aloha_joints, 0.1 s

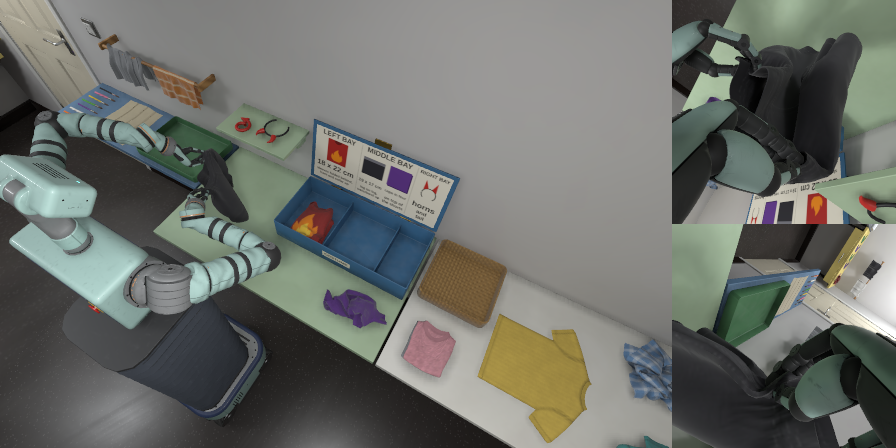R joints 54 27 -75 118 17 -69 2, 417 77 313, 94 6 -35, -13 98 -18, 0, tips 9 41 101, 19 46 104, 4 51 105. L joints 80 69 -74 122 83 -55 -75, 493 125 428, 93 -20 -32, 37 49 79, 0, tips 12 -38 102, 18 -45 106, 4 -44 105. Torso joints 422. Base. Camera -83 -767 1385, 48 28 -83, 51 -86 1
[1.394, 1.199, -1.289, 2.131, 1.446, -0.966, -1.309, 0.00, 0.012, -0.038, 0.102, 0.018, -0.045, 0.106, 0.004, -0.044, 0.105, 0.946, 0.477, -1.304, 2.059, 0.300, -1.206, 0.040, 0.00, 0.009, 0.041, 0.101, 0.019, 0.046, 0.104, 0.004, 0.051, 0.105, 0.422, 0.000, 0.000, 0.000]

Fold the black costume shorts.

[1.378, 1.222, -1.290, 2.109, 1.494, -0.935, -1.384, 0.00, 0.017, -0.062, 0.088, 0.016, -0.023, 0.094, 0.004, -0.035, 0.100, 1.029, 0.541, -1.321, 2.070, 0.410, -1.153, -0.037, 0.00, 0.016, 0.060, 0.090, 0.016, 0.028, 0.095, 0.004, 0.041, 0.100, 0.422, 0.000, 0.000, 0.000]
